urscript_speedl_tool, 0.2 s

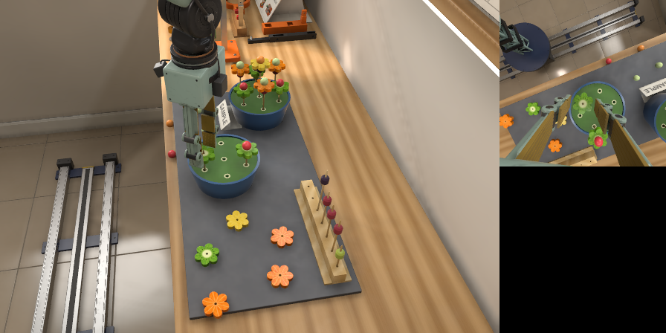R -103 699 752, 0 100 0, 35 0 94, 62. Camera 1648, 1 71 70, 100 -1 0

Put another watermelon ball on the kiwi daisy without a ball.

speedl(in_tool([0.000, 0.000, -0.037, 0.00, 0.00, 0.00]), a=5)
rq_move(165)
